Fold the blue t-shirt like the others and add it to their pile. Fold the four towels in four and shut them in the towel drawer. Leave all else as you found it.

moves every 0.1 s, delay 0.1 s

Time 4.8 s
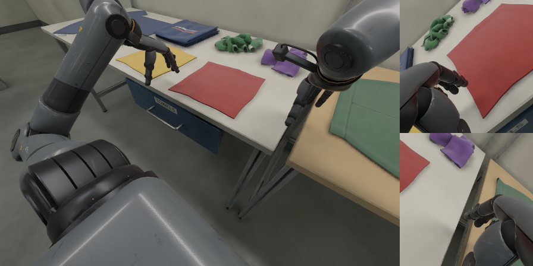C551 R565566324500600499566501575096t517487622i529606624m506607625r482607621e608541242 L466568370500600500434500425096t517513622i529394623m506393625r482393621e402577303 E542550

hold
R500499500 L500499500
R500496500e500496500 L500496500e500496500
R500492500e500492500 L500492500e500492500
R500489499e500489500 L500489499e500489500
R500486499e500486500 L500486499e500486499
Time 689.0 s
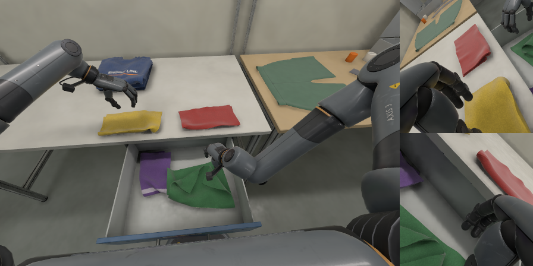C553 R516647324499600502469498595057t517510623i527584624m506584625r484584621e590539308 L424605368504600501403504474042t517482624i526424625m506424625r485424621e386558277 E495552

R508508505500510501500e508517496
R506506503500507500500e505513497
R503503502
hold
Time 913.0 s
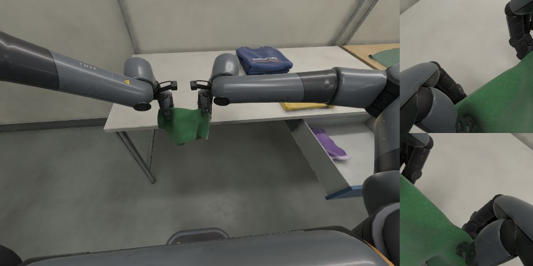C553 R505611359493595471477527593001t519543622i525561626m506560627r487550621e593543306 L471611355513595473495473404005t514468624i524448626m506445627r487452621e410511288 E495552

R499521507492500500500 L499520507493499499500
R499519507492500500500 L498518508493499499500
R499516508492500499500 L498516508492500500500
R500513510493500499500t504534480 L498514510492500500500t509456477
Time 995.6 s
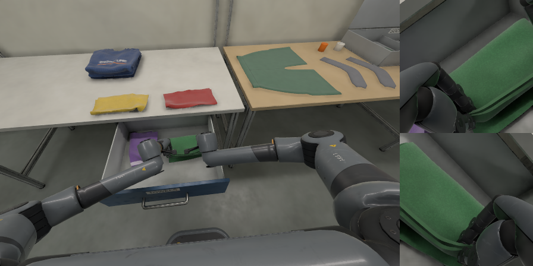C553 R504671354510599494481508598000t513536623i524549624m506556626r487548621e581585302 L462670347513599495505494400000t514463623i524450625m506449626r487453621e398600259 E495552

hold
R501500499t509542478 L500500498t509459478e498497502
R501499498t508533484i499484492m500488494r500504500 L500500497t507467484i499518491m500510493r500496500
R500499497t505511495i500502498m500502497r499514501 L500499497t504490495i500499498m500495497r499488501
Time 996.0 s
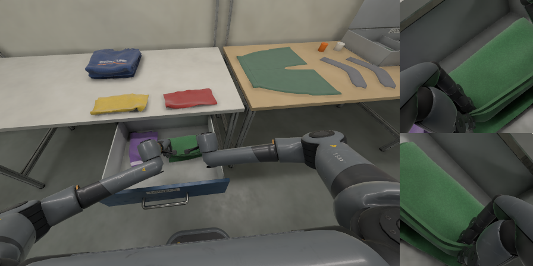C553 R504671353510599494481508598000t513536623i524549624m506556626r487548621e582585301 L462670347513599495505494400000t514463623i524450625m506449626r487452621e397599259 E495552

R500499497t504491500i502517501m500513499r498519501 L500499497t503510500i502483501m500485499r498480501
R500499497t504486501i502520500m500514499r498519501 L500499497t503515501i502481500m500483499r499485500
R500499497t503483501i502519499m500513499r499511499 L501499497t503518501i502481499m500484499r499492499
R501499496t500491501i501509500m500505500 L501499497t501510501i501491500m500492500r499494499
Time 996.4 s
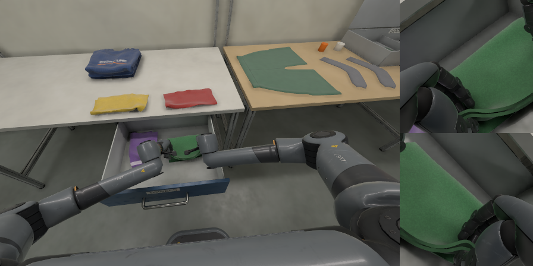C553 R504671352510599494481508598028t517525624i526569624m506570624r485569622e583585301 L462670345513599495504494400028t517475623i526431625m506431624r486434621e397599258 E495552

R501499496t500498500i500502500 L500499497t500503500i500498500m500498500
R500499497 L500498496t499499500
R500498497t500501500m500499500 L501498497i500502500
R500496497i500499500 L501496498
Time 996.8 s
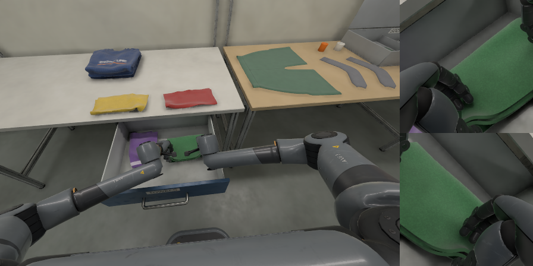C553 R504670350510599494481508598032t517523624i526571625m506571625r485570621e583585301 L462669344513599495504494400033t517478623i526429625m506429624r485429621e396599257 E495552

R500493498 L500493498
R499489498e502493503 L500489498
R499486497e503491504 L501486497
R499484497 L501484497
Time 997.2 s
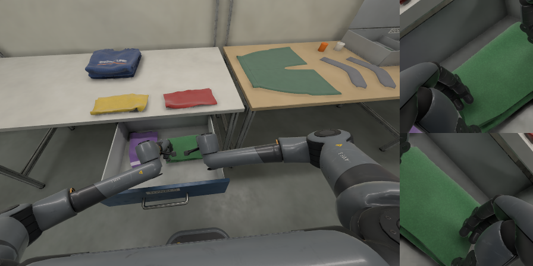C553 R504666349510599494481508598031t517523624i526571625m506571625r485570621e585582301 L462665343513599495504494400032t517478623i526429625m506429624r485429621e394598256 E495552

R499482498 L500482498499500501500
R499481499 L500481499
R499481499 L500481500500500500500
R499481500 L498482500
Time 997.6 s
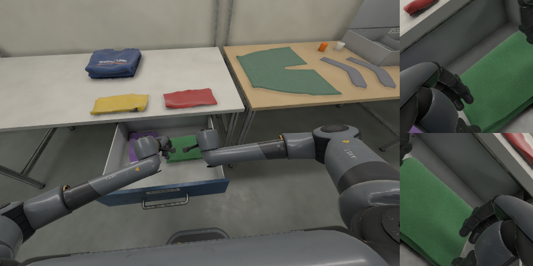C553 R504658348510599494481508598031t517523624i526571625m506571625r485570621e587579302 L462657342513599494505494400032t517478623i526429625m506429624r485429621e392595257 E495552

R498481499 L498481499
R498482499e501490504 L497482499
R499481500e501489504 L497481500
R499483500e502491503 L496483500
